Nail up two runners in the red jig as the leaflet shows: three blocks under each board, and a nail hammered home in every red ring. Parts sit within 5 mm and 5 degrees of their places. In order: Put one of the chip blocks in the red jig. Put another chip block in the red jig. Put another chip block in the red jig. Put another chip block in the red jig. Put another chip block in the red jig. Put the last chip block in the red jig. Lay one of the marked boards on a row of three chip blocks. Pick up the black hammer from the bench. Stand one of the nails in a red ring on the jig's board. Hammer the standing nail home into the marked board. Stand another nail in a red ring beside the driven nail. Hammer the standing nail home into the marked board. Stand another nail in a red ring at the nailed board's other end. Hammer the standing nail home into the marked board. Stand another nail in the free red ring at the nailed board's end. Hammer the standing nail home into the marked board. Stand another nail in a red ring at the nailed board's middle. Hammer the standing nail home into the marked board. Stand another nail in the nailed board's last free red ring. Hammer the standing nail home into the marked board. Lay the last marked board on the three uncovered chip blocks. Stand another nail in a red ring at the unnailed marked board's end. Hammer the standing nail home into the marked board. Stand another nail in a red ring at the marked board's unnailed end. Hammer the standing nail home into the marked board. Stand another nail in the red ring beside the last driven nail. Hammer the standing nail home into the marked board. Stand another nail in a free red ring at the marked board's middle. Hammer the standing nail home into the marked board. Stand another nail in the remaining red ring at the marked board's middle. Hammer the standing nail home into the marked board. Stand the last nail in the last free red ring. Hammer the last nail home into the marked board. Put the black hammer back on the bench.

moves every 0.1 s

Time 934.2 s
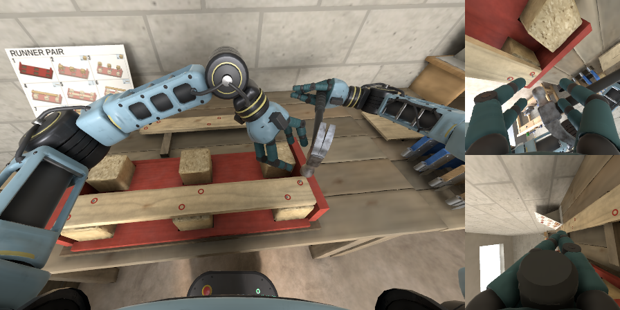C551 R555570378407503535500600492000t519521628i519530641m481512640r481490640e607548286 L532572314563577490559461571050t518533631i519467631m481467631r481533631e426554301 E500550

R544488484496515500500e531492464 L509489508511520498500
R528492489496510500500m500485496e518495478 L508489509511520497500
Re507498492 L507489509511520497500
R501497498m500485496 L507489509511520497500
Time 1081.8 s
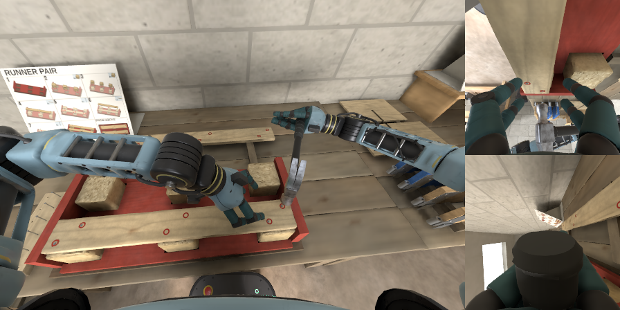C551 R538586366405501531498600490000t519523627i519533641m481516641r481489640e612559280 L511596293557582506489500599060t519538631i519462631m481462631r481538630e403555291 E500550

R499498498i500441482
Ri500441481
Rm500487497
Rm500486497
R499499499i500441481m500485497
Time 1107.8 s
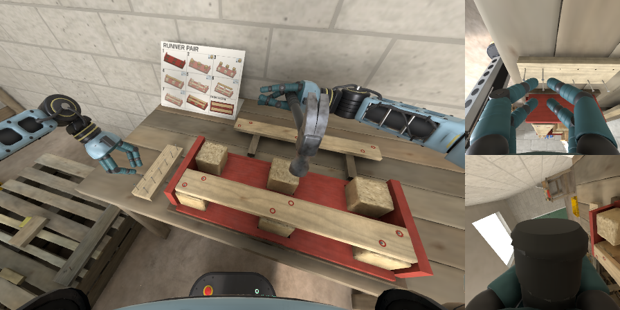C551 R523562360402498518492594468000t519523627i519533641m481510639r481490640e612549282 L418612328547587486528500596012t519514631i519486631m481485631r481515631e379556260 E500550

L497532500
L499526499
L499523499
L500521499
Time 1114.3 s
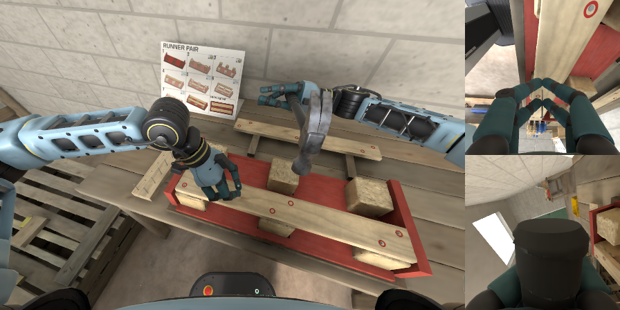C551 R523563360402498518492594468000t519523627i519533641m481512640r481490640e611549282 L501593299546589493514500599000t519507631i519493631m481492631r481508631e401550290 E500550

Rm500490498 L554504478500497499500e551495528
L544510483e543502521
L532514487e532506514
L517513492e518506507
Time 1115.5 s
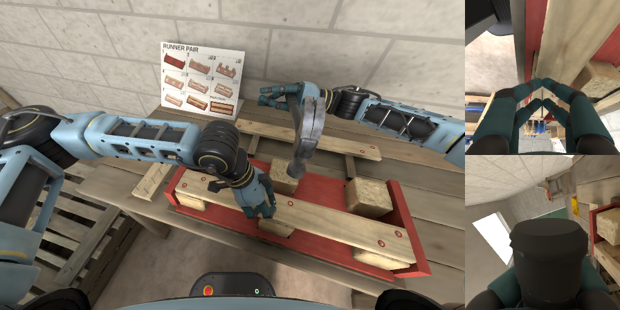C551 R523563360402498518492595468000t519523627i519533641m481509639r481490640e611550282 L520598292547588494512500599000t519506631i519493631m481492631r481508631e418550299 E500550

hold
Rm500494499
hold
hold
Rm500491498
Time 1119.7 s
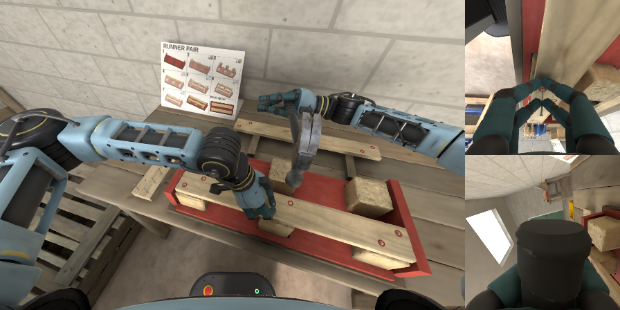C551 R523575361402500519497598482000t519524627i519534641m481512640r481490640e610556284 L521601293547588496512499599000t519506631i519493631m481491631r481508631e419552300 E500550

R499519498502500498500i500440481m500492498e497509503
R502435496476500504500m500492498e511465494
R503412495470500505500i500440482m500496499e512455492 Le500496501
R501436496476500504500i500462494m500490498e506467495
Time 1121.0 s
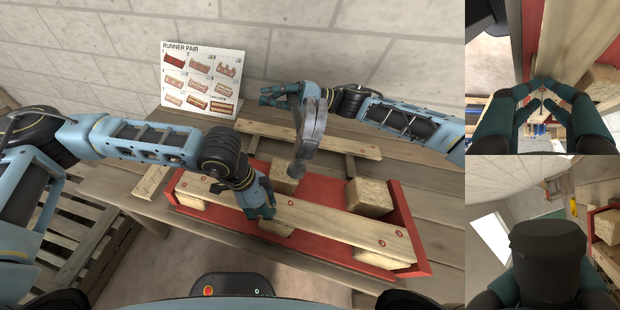C551 R524563360402500518494595469000t519523627i519533641m481510640r481490640e611550282 L521601293547588496512499599004t519510631i519490631m481489631r481510631e418550299 E500550

Ri500441482 Lt500506500i500494500
Ri500440481 Li500495500
L493498499t500511500i500484500m500489500r500512500
L482495501500500499500t500522500i500475500m500477500r500523500
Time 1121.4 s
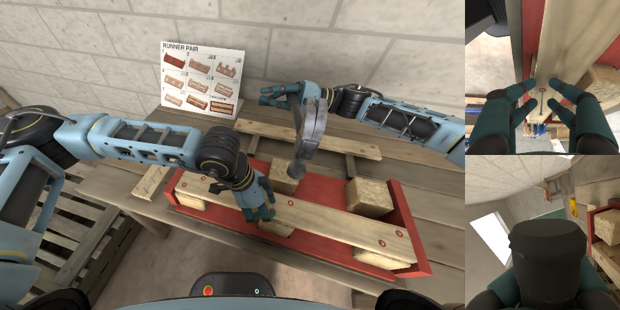C551 R524563360402499518494595469000t519523627i519533641m481510640r481490640e611550281 L519601293547588496512499599025t519520631i519479631m481481631r481519631e418550299 E500550

R498500499496500499500i500441482 L466490503499500495500t500521500m500478500r500523500
R497502499498500499500i500441481 L452485504498500490500i500487500
R496508499501500498500m500493498 L454485503498500488500r500507500
R495515499506500497500e496505505 L470490501
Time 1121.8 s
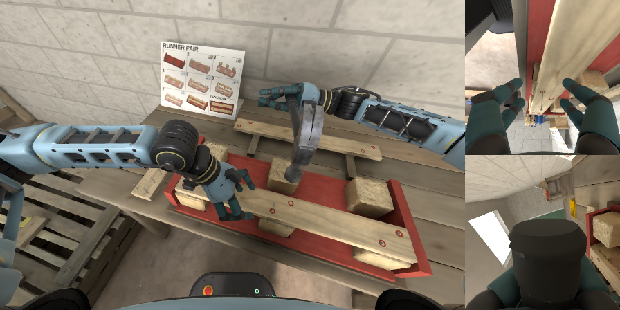C551 R523565360402500518495596473000t519523627i519532641m481509639r481490640e612550282 L506596294556583495511499599059t519537631i519462631m481463631r481537631e401552289 E500550

R496521500509501496500e496509504
R497525501512501496500i500441481m500493498e495513505 L499499499499500500500m500499500
R498521500509501497500m500492498e496511504 L501500500
R498513499e497505503
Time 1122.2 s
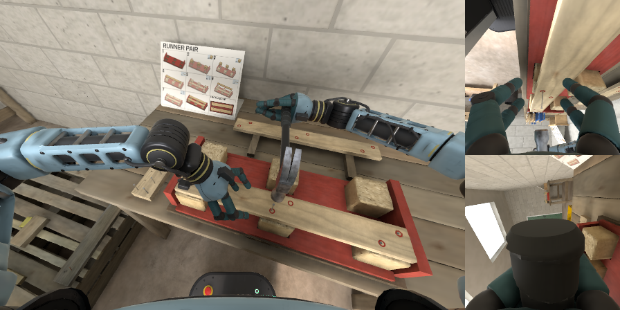C551 R522573360402499519498600491000t519523627i519532641m481509639r481490640e610555283 L504596295557582494511500599059t519538631i519462631m481462631r481538631e397553286 E500550

Re499499501
hold
R499498498
R499498499495500499500
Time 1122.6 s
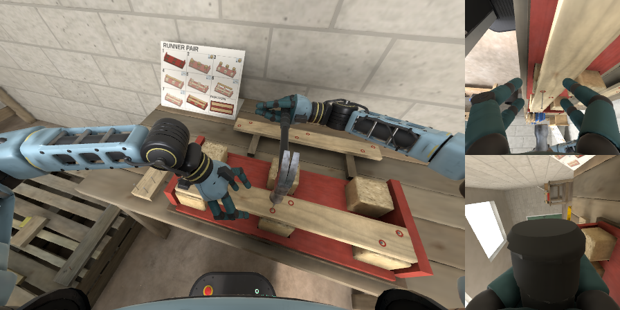C551 R522574360402499519498600491000t519523627i519532641m481509639r481490640e610555283 L504595295557582494511500599059t519538631i519462631m481462631r481538631e397553287 E500550

R500476496490500501500
R500437490482499506500e508474492 Le499500500
R497460491492499505500e503486496
R491549502520501498500e486530512
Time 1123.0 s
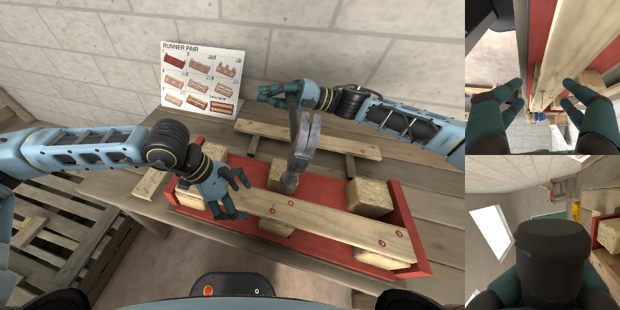C551 R522561358402496519493598483000t519523627i519532641m481507639r481490640e612551281 L504596295557582494511500599059t519538631i519462631m481462631r481538631e397553286 E500550

R489608510534503492500e475556519
R493593509527503493500m500497500e478548516
R500503500499501500500m500498500e500501500
R507403487467498506500m500503501e521449487
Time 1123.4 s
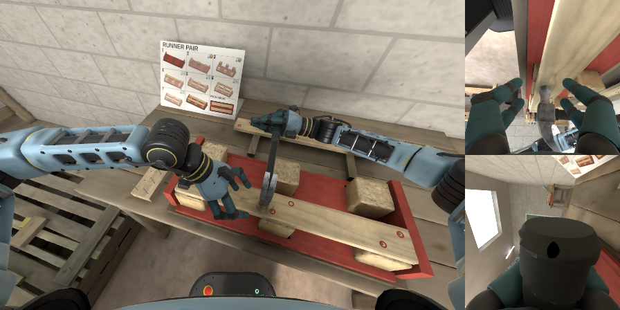C551 R520583360402496520497600508000t519523627i519532641m481509640r481490640e606564284 L504596294557582494511500599059t519538631i519462631m481462631r481538631e397553285 E500550

R507407486470498506500m500506501e518454489 L499498495
R499508497501500499500i500463494m500499500e495506505
R492592508525502493500i500464494m500499500e476546517
R493590511525502494500i500460493m500499500e476545517
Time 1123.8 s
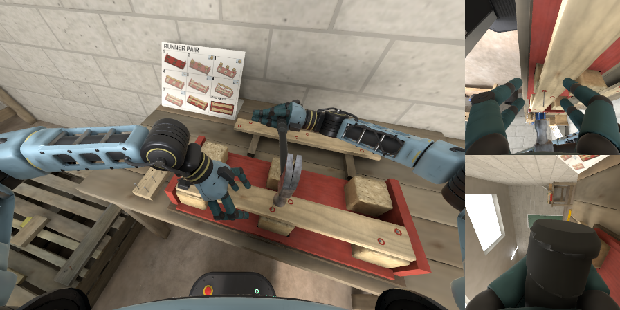C551 R520584362402496519497600509000t519525626i519536641m481513640r481490640e608561285 L504596295557582494511500599059t519538631i519462631m481462631r481538631e397553287 E500550

R499504502500501500500i500455492m500501500e499501501
R507403488468499506500i500451491m500499500e521450486 Le500500501
R506407486471499505500i500449489e520454487
R498509497504501498500i500448489m500498500e497506502
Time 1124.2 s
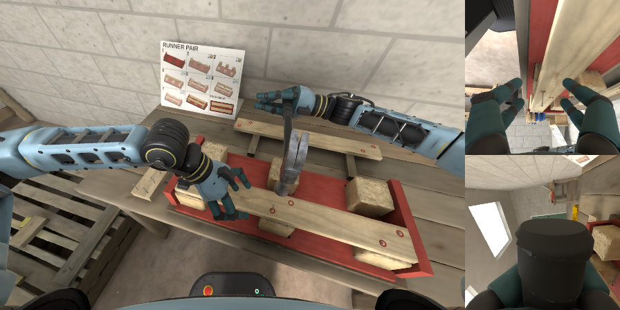C551 R522565359402495520493599489000t519524626i519534641m481517641r481490640e611554283 L504595294557582494511500599059t519538631i519462631m481462631r481538631e397552287 E500550

R493590508526502492500i500459493m500493499e477544516
R493589511526502493500i500457492m500496499e477545515
R500504501500500500500i500454491e499501501
R506403488468498506500i500450490m500498499e521450487
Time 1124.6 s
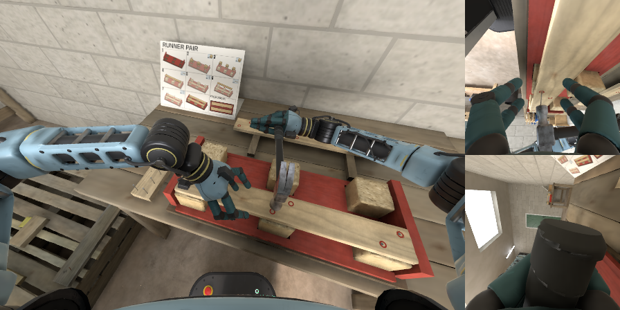C551 R520584361402496519497600506000t519525626i519535641m481511640r481490640e605564285 L504596294557582494511500599059t519538631i519462631m481462631r481538631e397552285 E500550

R506408486471499506500i500448489m500499500e520455487
R498509498504501499500i500445486m500498500e495508504
R493590508526503493500i500459493m500491499e477545516
R494589511526502493500i500455492m500496499e476546516
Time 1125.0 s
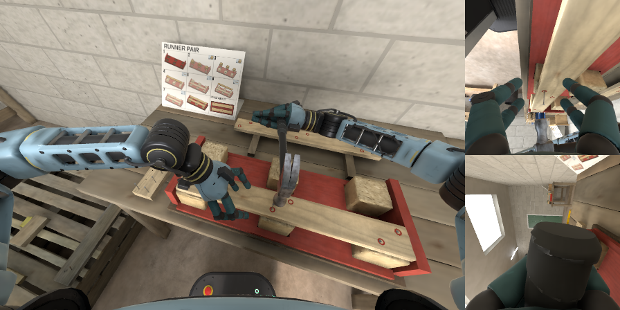C551 R520585362402496520498600509000t519525626i519535641m481511640r481490640e607561286 L504595295557582494511500599059t519538631i519462631m481462631r481538631e397552287 E500550

R500504501500501499500i500453491m500499500e499502502
R506403487468498506500i500449489e522449487
R506407485471499506500i500447489e521452487
R498508497504501499500i500444486e495505505
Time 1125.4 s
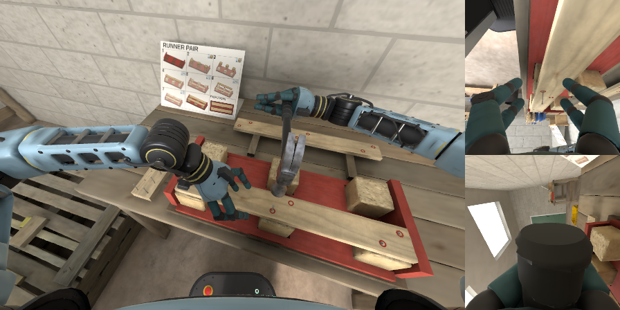C551 R522566360402496520493599489000t519524626i519535641m481515641r481490640e611554283 L504595294557582494511499599059t519538631i519462631m481462631r481538631e397552287 E500550

R493590508526502493500i500458493m500491498e475546518
R493589511525502494500i500455492m500497499e475547517
R499527503504501497500i500452490e494511504
R505467492481500498500i500449489e514474492
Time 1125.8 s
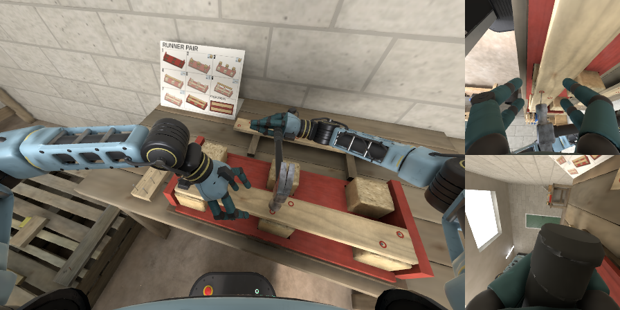C551 R520589362402497519498600508000t519524626i519535641m481510639r481489640e605565285 L504596294557582494511500599059t519538631i519462631m481462631r481538631e397552285 E500550

R508447487474500498500i500446487e519463489
R506461490481500499500i500444486m500499500e511474494
R502483497490500500500i500442484m500498500e503489498
Ri500441484e499496501
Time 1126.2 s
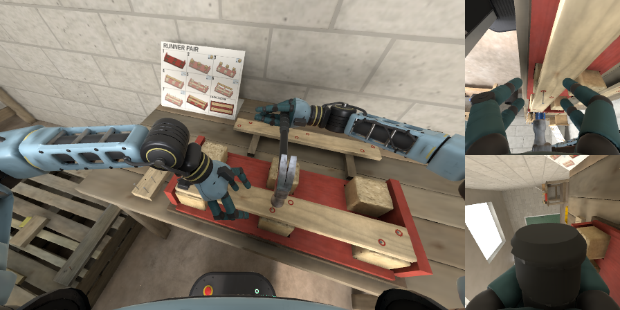C551 R522577360402502520500599490000t519524626i519534641m481516640r481490640e610556284 L504595295557582494511500599059t519538631i519462631m481462631r481538631e397552287 E500550

Ri500440482
hold
R499474495492500502500i500440481m500492499e503489498
R500435491483499508500m500491499e508476494
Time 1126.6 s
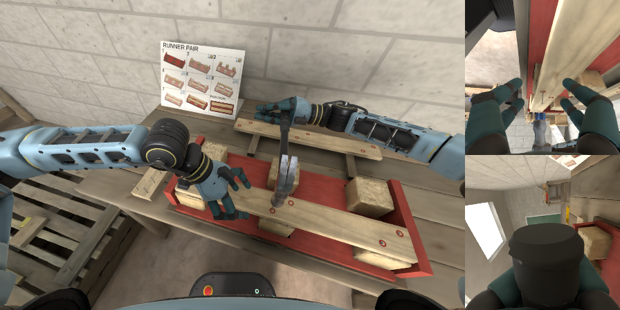C551 R522573360402500519498599489000t519523627i519532641m481519641r481490640e610555283 L504595294557582494511500599059t519538631i519462631m481462631r481538631e397552286 E500550

R497459495493499507500m500489498e503489497
R492548505520501499500i500441481e484532513
R489606511535503493500m500486497e471557522
R493591510528503494500m500490498e475548516
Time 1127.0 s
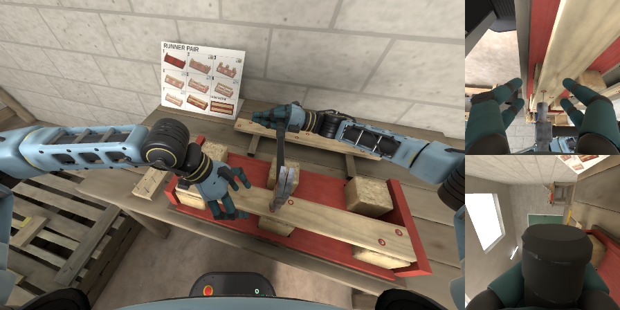C551 R520586362402495519497599510000t519523627i519532641m481508639r481490640e607561285 L504595295557582494511500599059t519538631i519462631m481462631r481538631e397552287 E500550

R499502500499501500500m500491498e499502501
R506404487467498506500m500501500e523450486
R507408486471498505500m500502500e522453486
R499510498504501498500i500445484m500504501e495506505
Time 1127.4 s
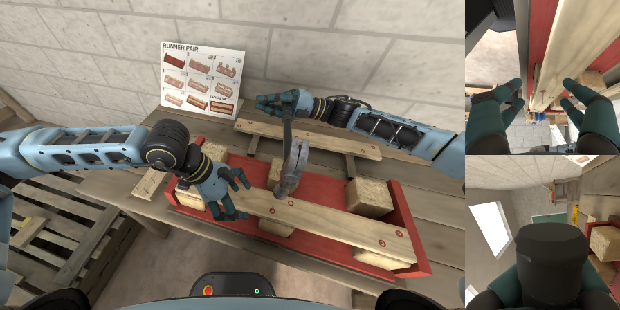C551 R522567359402495519493599489000t519523627i519532641m481510639r481489640e611555283 L504595294557582494511500599059t519538631i519462631m481462631r481538631e397553287 E500550

R493590509526503492500i500462493m500498500e475546517
R493589511526502494500i500459492e474545517
R500504501500500500500i500456491e498500503
R506403487468498506500i500451490e523449487
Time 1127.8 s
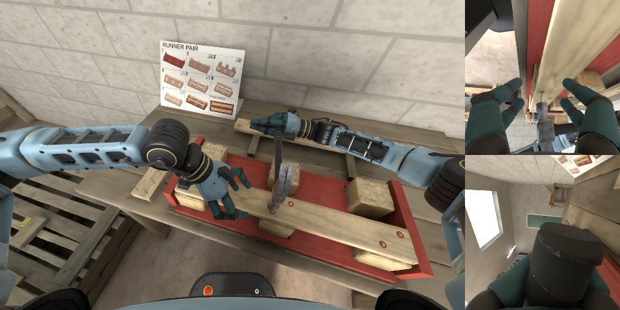C551 R520586361402495519496600506000t519525626i519535641m481510640r481490640e605565285 L504596294557582494511500599059t519538631i519462631m481462631r481538631e397552285 E500550

R506407485471499505500i500449489e522455487
R498509497505501498500i500446487m500499500e496506503
R493590508527503493500i500462495m500494499e474546518
R493589512526502494500i500459493m500497499e474547516
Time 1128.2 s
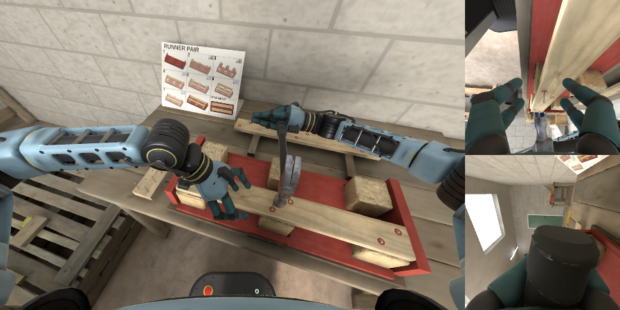C551 R520587362402495519497600509000t519525626i519536641m481511640r481490640e607562286 L504595295557582494511500599059t519538631i519462631m481462631r481538631e397553287 E500550

R500504502500501500500i500456493e499503501
R507403487468498506500i500452491e524450486
R506406484472498505500i500449490e523452486
R499508496505501498500i500447488e496505504
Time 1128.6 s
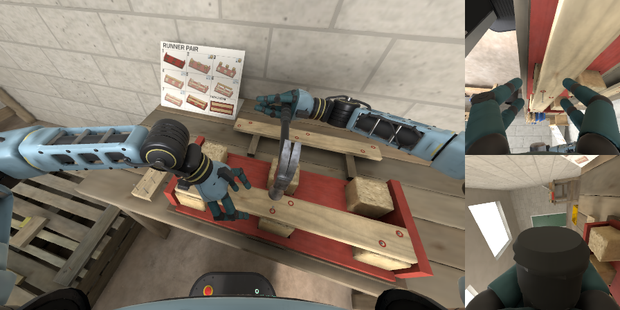C551 R522567360402495519493599490000t519524626i519535641m481514640r481490640e611555283 L504595294557582494511499599059t519538631i519462631m481462631r481538631e397552287 E500550

R492590509527503493500i500456492m500496500e473546519
R493590512526502494500i500453491m500497500e474546516
R499505502500500500500i500451490m500499500e498504501
R507403487468498506500i500448488e525451484
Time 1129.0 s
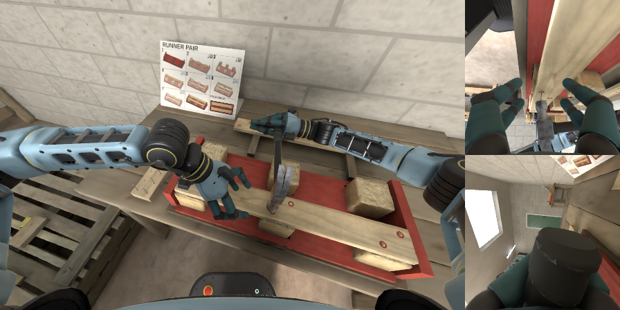C551 R520586362402495519496600506000t519525626i519535641m481511640r481490640e604565285 L504596294557582493511500599059t519538631i519462631m481462631r481538631e397552285 E500550

R506406484472499505500i500445487e524453485
R499508497505501498500i500444486e495506505
R492590509527502493500i500460494m500494499e472548519
R493590512526502494500i500458493m500496499e473547517
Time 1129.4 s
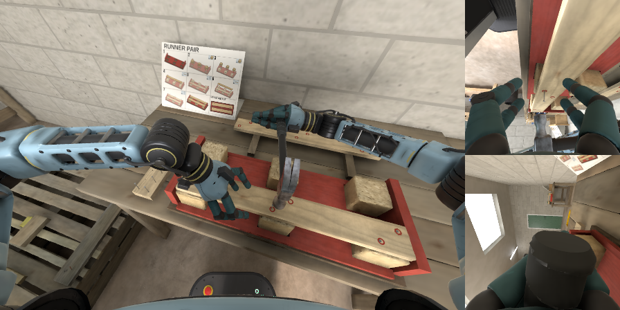C551 R520587363402495519497599510000t519525626i519536641m481512640r481490640e607562286 L504595295557582494511500599059t519538631i519462631m481462631r481538631e397552287 E500550

R499505501500501500500i500455492m500498500e499503501
R507404487468498506500i500451490e524451486
R506407486471499505500i500448489e522454488
R498509498504501498500i500446487e495505505
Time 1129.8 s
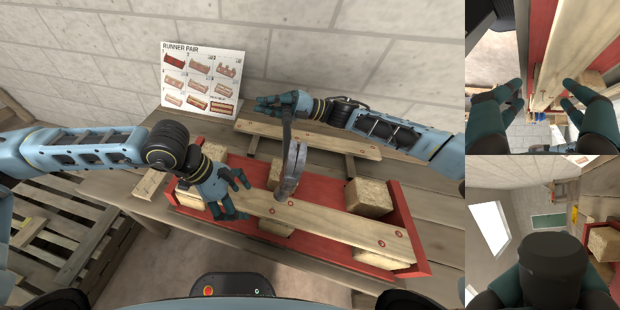C551 R522568360402495519493599490000t519524626i519534641m481515641r481490640e610556283 L504596294557582494511500599059t519538631i519462631m481462631r481538631e397552287 E500550

R492590509527503493500i500459493m500491498e474544517
R493589512526502494500i500457493m500498499e473546517
R500504501500501500500i500454491m500499500e499502502
R507403487468498506500i500449489e524452486
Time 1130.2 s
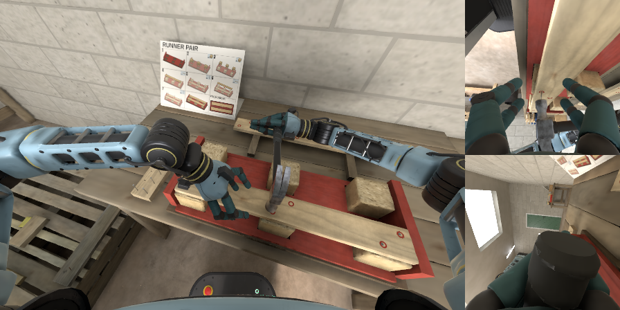C551 R520586362402495519497600507000t519525626i519536641m481511640r481489640e604565285 L504596294557582494511500599059t519538631i519462631m481462631r481538631e397552285 E500550

R506407484472499505500i500446488e523454487
R498509497505501498500i500444486m500499500e495507504
R492591509527502493500i500458493e472545519
R493589512526502494500i500456492m500498499e473546517
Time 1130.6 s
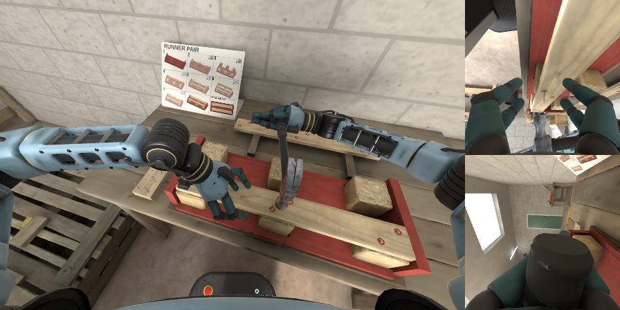C551 R520588363402495519497599510000t519524626i519535641m481512640r481490640e606562287 L504595295557582494511500599059t519538631i519462631m481462631r481538631e397552287 E500550

R499504502500501500500i500452490m500498499e499503501
R506403487468499506500i500449489e526451484
R506407484472499506500i500447488e523454487
R499509497505501498500i500445487m500500501e495507504
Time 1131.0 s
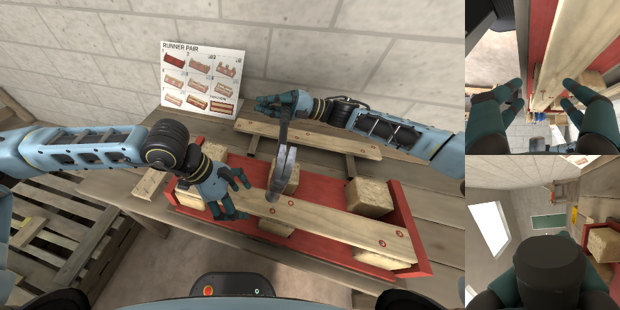C551 R522568360402495519493599491000t519524626i519534641m481515640r481490640e610555284 L504595294557582494511499599059t519538631i519462631m481462631r481538631e397552287 E500550

R493590509527502493500i500460494m500490499e472545519
R493590512526502493500i500458493m500496500e473546517
R499504501500500500500i500455492e498502503
R506403487468498506500i500451490e525451485
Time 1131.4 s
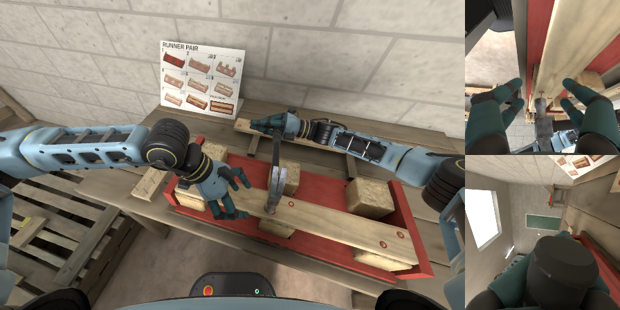C551 R520587362402495520497600507000t519525626i519536641m481510640r481489640e604566285 L504596294557582493511500599059t519538631i519462631m481462631r481538631e397552285 E500550

R507406484472498506500i500448489m500502500e523453487
R499508497504500499500i500446487m500498499e494508505
R493590509526502493500i500459493m500493499e472547519
R493590512525502494500i500456492m500496499e473546516
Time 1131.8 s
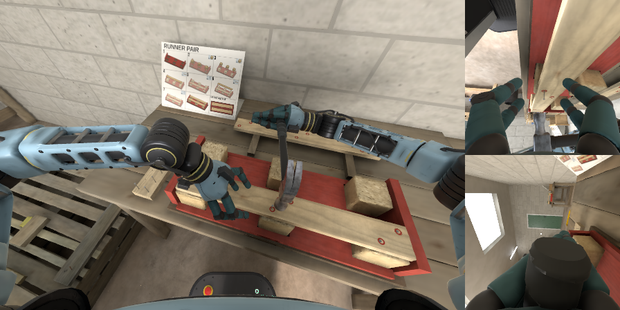C551 R520587363402495519497599510000t519525626i519535641m481512640r481490640e606562287 L504595295557582494511500599059t519538631i519462631m481462631r481538631e397552287 E500550

R499530502504501497500i500453491e493512504
R505470491480500498500i500450490m500499500e515475492
R507452487473500499500i500447488e520465489
R505463491480501499500i500445487e513474493
